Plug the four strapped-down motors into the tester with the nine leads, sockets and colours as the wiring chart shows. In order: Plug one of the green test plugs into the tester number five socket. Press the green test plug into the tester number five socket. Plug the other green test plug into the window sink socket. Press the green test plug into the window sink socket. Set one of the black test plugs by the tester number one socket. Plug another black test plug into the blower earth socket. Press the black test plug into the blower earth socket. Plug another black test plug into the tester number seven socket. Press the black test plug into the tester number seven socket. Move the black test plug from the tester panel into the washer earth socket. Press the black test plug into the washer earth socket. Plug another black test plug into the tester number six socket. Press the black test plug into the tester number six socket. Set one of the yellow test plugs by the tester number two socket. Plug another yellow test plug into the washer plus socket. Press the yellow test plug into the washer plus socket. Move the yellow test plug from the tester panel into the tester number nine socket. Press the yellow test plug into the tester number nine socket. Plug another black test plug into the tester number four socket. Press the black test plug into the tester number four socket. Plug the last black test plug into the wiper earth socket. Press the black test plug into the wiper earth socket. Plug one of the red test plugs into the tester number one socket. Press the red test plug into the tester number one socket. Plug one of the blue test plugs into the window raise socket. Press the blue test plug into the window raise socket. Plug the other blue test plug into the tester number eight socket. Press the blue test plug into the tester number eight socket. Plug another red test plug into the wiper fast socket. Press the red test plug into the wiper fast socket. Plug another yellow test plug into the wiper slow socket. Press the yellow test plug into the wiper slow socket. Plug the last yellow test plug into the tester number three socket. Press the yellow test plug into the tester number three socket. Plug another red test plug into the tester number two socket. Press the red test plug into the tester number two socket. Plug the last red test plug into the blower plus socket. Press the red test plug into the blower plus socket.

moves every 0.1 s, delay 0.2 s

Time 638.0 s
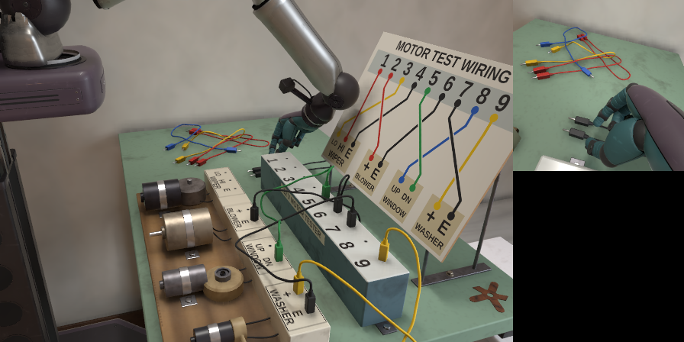C526 R510608498453588491481500598008t515530624i515564625m506544574r490540566l479539559e485498473

R500493495
R499498498
hold
hold
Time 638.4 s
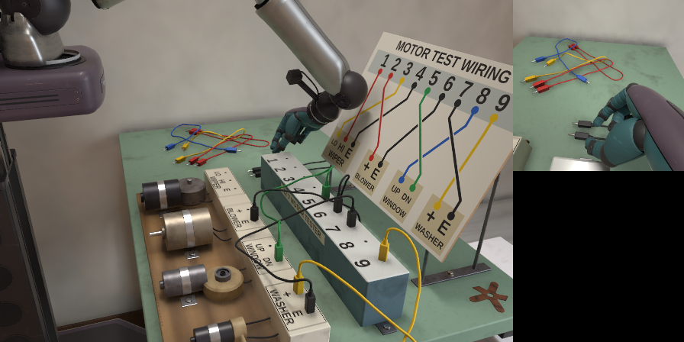C526 R511604496445583495490500600008t515530624i515564625m506544574r490540566l479539559e485498471

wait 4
R496506504500496497500
R492512507501491494500
R490517510502487491500e500503510
R489517510502485491500e499502511
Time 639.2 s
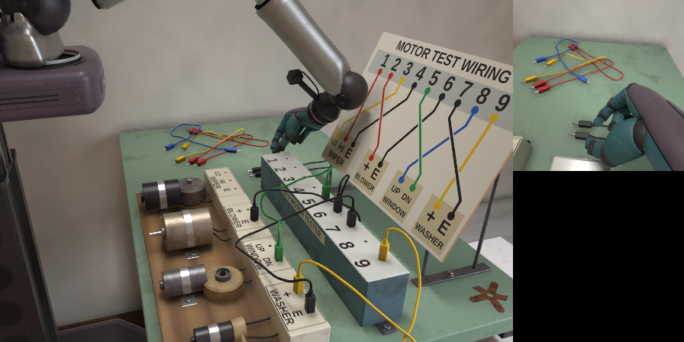C526 R510605497446584493488500599008t515530624i515564625m506544574r490540566l479539559e485498472

R490517510502485490500e499503516
R490516509502486491500e497502521
R493512507502490494500e497503519
R496506503e499503509
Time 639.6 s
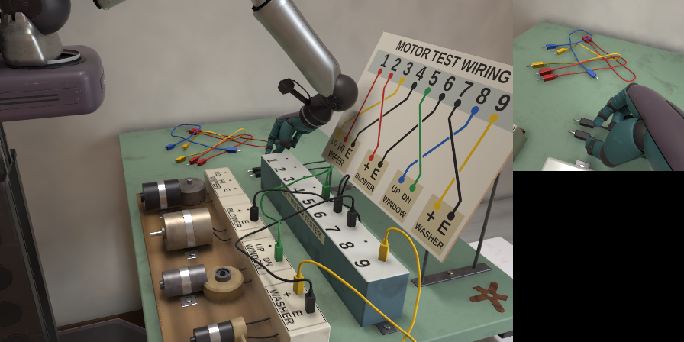C526 R507611500457589487471500596008t515530624i515564625m506544574r490540566l479539559e485499477

Re500502502
hold
hold
hold
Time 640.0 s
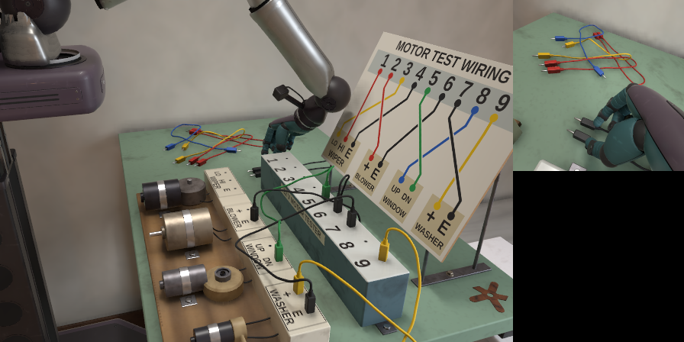C526 R506614501461591486465500594008t515530624i515564625m506544574r490540566l479539559e484500479

R497503498498503504500t500504499i500496499
R495508496497505509500t502517495i503483495m500500498r500501498l500501498
R494512495496507512500t501507498i501493498m500500499r500500499l500501500
R494514495496507512500t502518493i503483493m500500498r500500498l500501498
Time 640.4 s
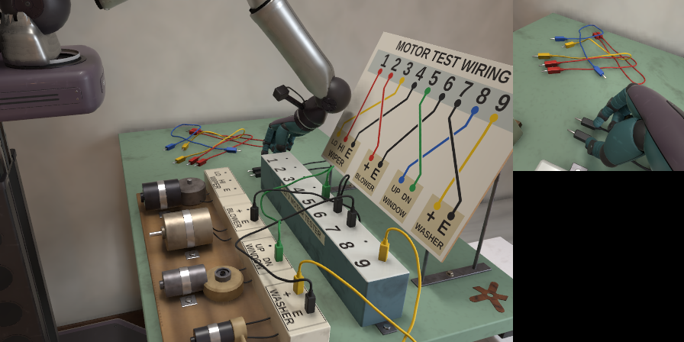C526 R506615501458589485467500595001t515535623i516558624m506544574r490540566l479539559e485502479

R495512496497505509500t499495502i499505502m500500501r499500500l500500501
R496510497t500505499i501495499m500500499r500500499l500500499
R498506498t499491503i498509503m500500502r500500502l500500501
Ri498509503
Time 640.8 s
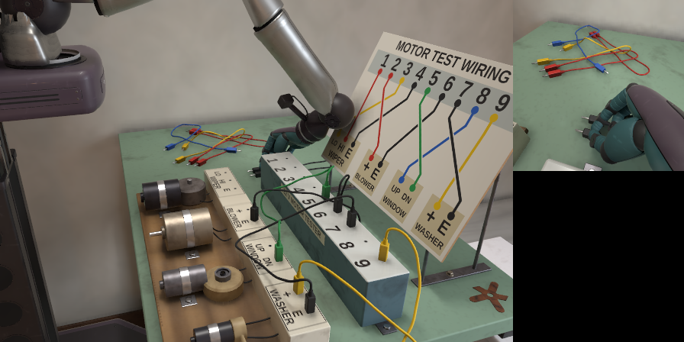C526 R504619500447583485473500596000t516540622i517553623m506544573r490540565l479540558e487509479

Ri498512503
Ri498513504l500499501
Ri497514504
Ri497514504
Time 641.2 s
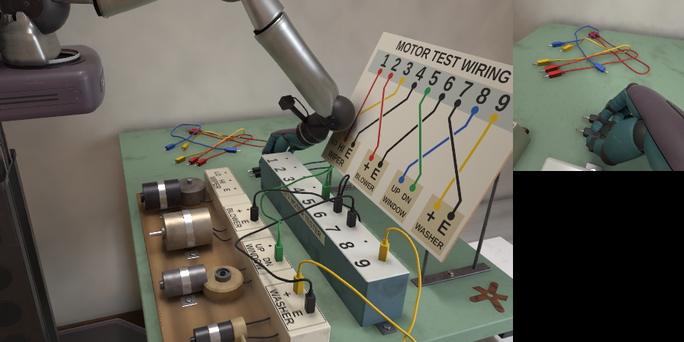C526 R504619499446583485474500596001t515533624i517555623m506544574r490540566l479540559e487510479

R498504499
Ri500499499
Ri501495498
Rt500496500i501499498
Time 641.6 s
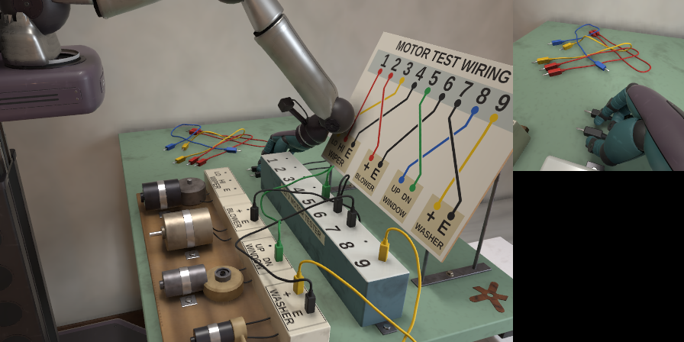C526 R504620499446583485474500596008t515532624i514567627m507544575r490540566l478539560e487511479

Rt500495500
R499499501
R499499502
R499500503
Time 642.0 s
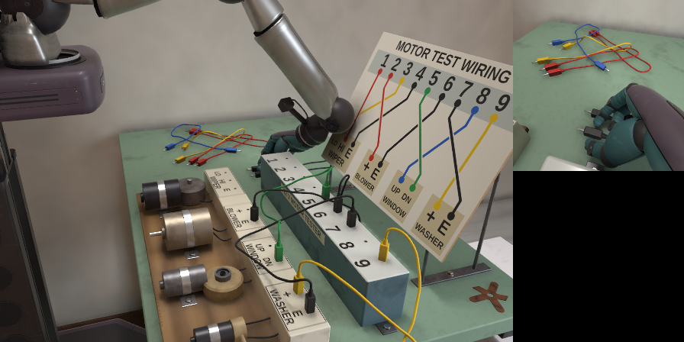C526 R504620499446583485474500596011t515528624i516565625m507544575r490540566l478539560e487510479

hold
R499500503
hold
hold
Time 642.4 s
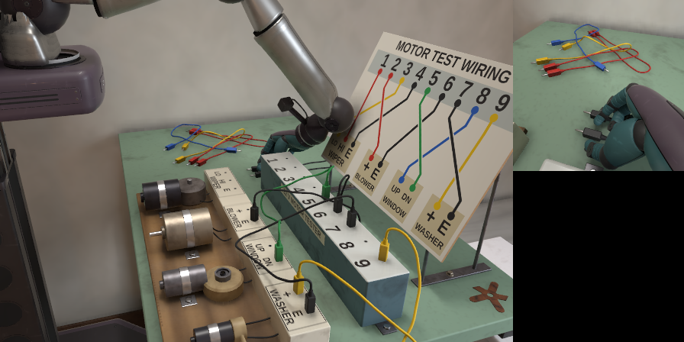C526 R504620500446583485474500596012t515527624i516566625m507544575r490540566l478539560e487511479

hold
R500501500500508500500t500503500i499498500
R502502499500515500500t501510498i501492498m500500499r500500499l501500499
R502502496500521499500t502525492i503478492m500500497r500500497l501500498
R501502496500522499500t505537483i507466483l501500497
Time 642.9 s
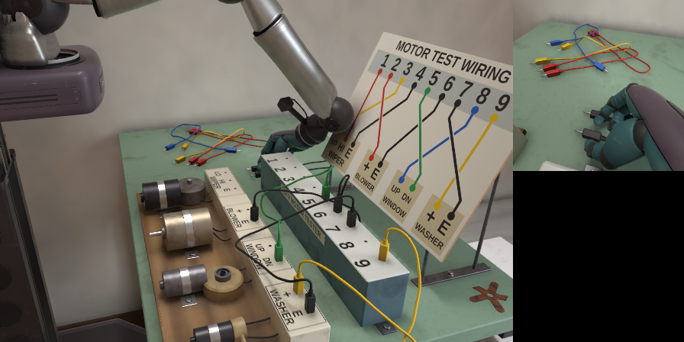C526 R504620501446583487478500597010t515529624i515565625m507544575r490540566l478539560e487510478

R500504497500519499500t503529486i505473487m500500497r500500497
R500506498500514500500t503521491i504480491m500500497r500500497l501501497
R500505499500509499500t501515494i502487495m500500497r500500497e501499490
Rt501510497i501491497m500500497r500500497l500500498
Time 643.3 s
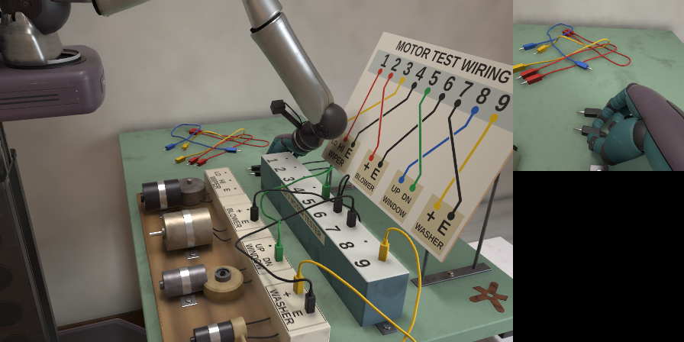C526 R504621500445583500501500600000t516537622i517558623m507544571r490540563l479539557e487507473

Rt500506498i501496499m500500497r500500497l500500498
R500504499500500500500t499503500i500499500m500500497l500500498
R499504499t499500500i500501500m500500497r500501497l500501498
Rt497498501i499501501r499501499
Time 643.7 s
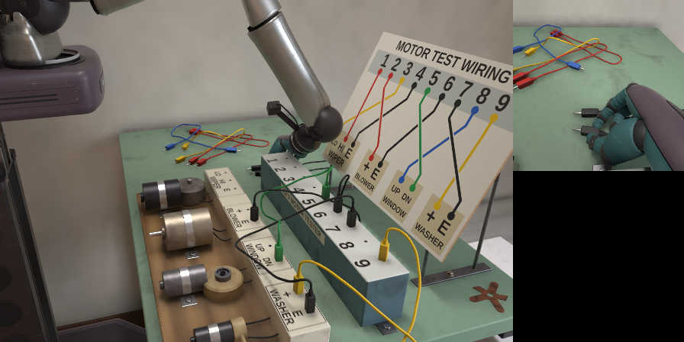C526 R505621500445584504507500600000t517536623i516559623m507544567r490540560l479539554e487506471

Rt497497501i499502501r499502500l500501500
Rt498508498i501491498m500500501r500501501l500500501
Rt500523490i504478490r500501501
Rt502536480i507466479r500501500
Ri507466479m500501499r500501498l500501499
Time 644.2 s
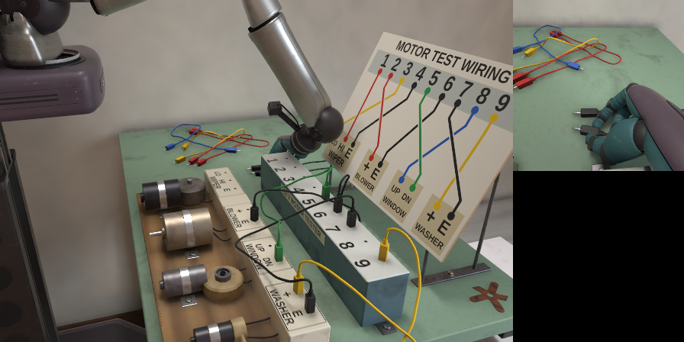C526 R505621500445583504507500600001t517536623i516559624m507544565r490541559l478540553e487506471

Rt503536479i508465478m500501498l500501498
Rr500501498
Rt502536480i507465479m500500498
hold
hold
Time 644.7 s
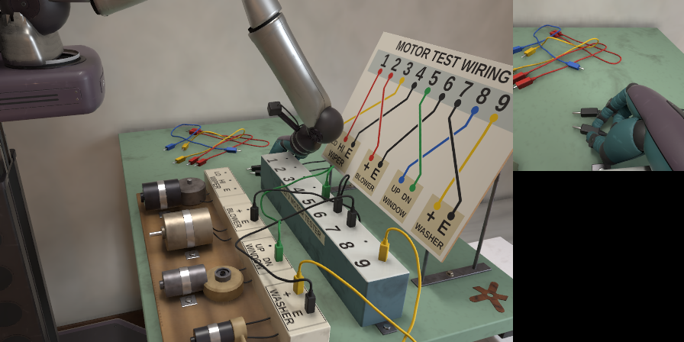C526 R505621500445583504507500600000t517538622i516558623m507545564r490543557l478541551e487506471

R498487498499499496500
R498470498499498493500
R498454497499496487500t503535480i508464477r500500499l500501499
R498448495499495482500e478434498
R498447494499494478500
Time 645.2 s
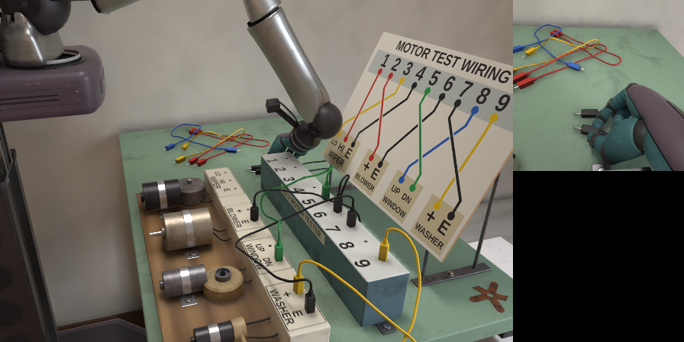C526 R505616500449586503506500600000t516538622i516558624m507545563r490543557l478541551e485496472

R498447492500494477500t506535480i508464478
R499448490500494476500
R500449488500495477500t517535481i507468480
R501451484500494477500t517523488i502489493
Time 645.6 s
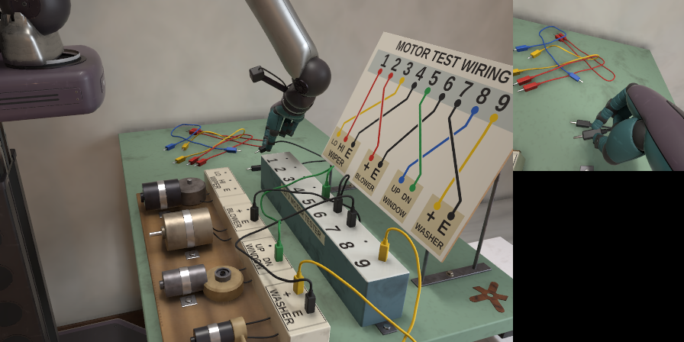C526 R505599498472596500500500600000t501543619i518548621m507545563r490543556l478542551e475473470

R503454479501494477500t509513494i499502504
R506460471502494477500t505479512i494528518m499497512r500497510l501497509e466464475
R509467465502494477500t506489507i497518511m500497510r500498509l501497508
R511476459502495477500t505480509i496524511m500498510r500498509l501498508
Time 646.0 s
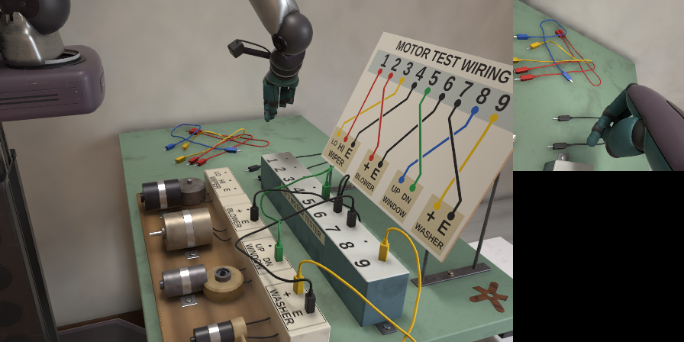C526 R507583492500600500493500600000t510559614i521530612m507547563r490543556l478542551e462457464

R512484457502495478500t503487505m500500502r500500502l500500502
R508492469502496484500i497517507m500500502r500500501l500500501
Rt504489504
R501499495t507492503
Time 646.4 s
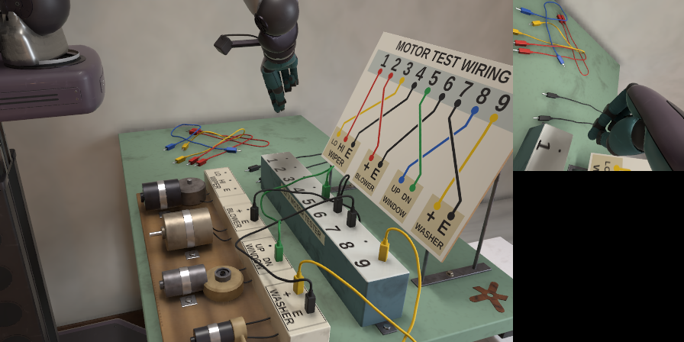C526 R512574479526596503487500599000t508548621i518544621m506544573r490540566l479539559e455452455

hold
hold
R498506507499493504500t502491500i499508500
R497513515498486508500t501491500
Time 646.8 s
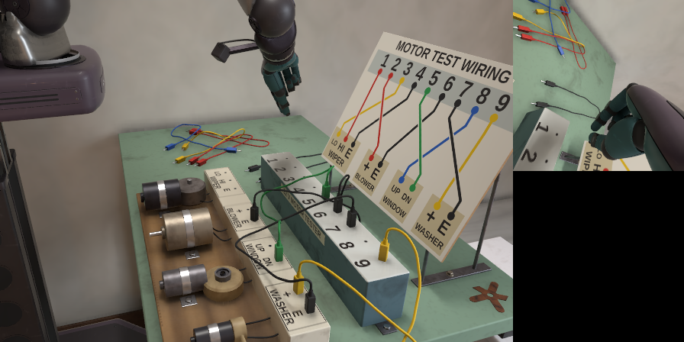C526 R514574477531595505485500599000t514538624i516556625m507544574r490540566l479539559e455452454

R496518522497481511500i499507500
R496520523496479512500t500497500
R495520522495479512500
R495521522495479512500
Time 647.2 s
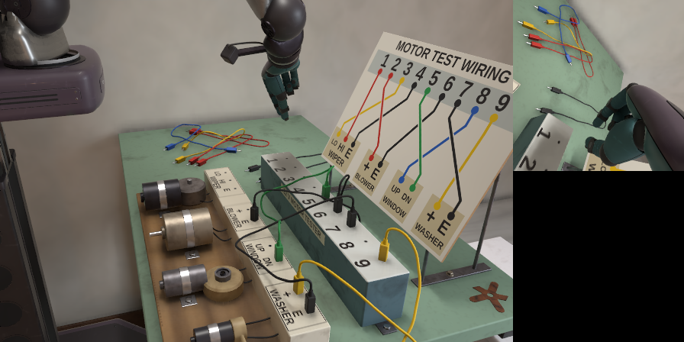C526 R513578482521598507470500595008t515530624i515563625m507544574r490540566l479539559e462458459

R496521522494479511500
R496522521493479511500
R496523521493479510500
R496524520492479510500e519536540
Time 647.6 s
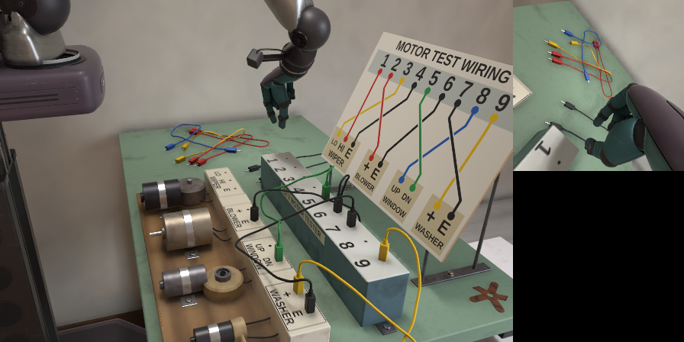C526 R511586489506600504447500585009t515530624i515564625m507544574r490540566l479539559e471468467

R497525519491479509500e515539550
R497526518491479509500e511543556
R497528515490479508500e507545556
R498527511490480507500e504546552
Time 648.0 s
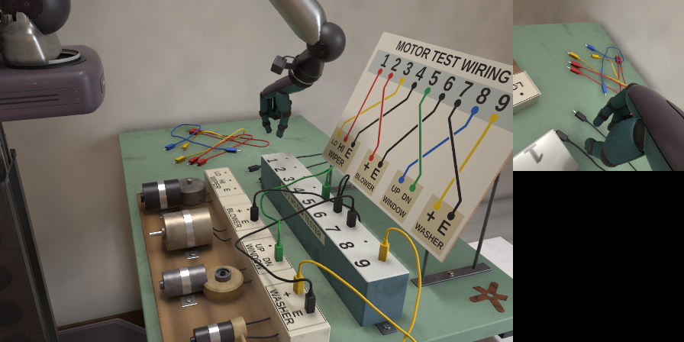C526 R509594496495600494428500569009t515530624i515564625m507544574r490540566l479539559e476480483

R498520507493485505500e501534536
Re500519518
hold
hold
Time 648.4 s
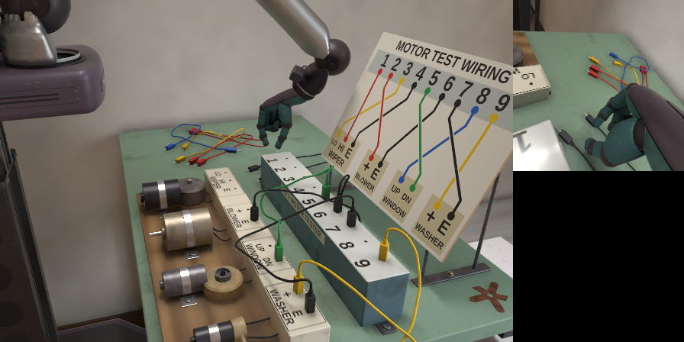C526 R509603499489598482415500552009t515530624i515564625m507544575r490540566l479539559e477492496

hold
hold
R501506500494500503500e501518512
R502513501488500507500e501536521
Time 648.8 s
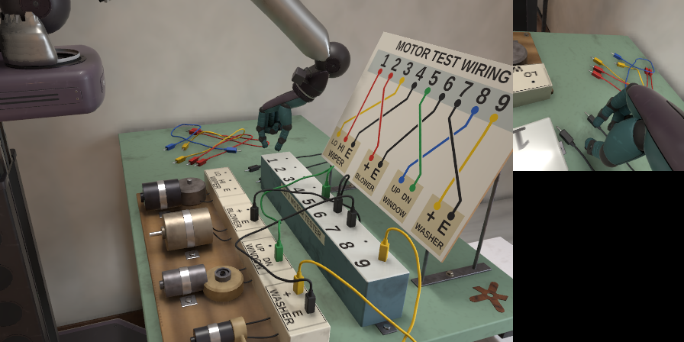C526 R508603499489598482414500551009t515530624i515564625m507544574r490540566l479539559e477492496

R503518503483500510500
R503520503482500511500
R502520502481501511500
R502520502481501511500
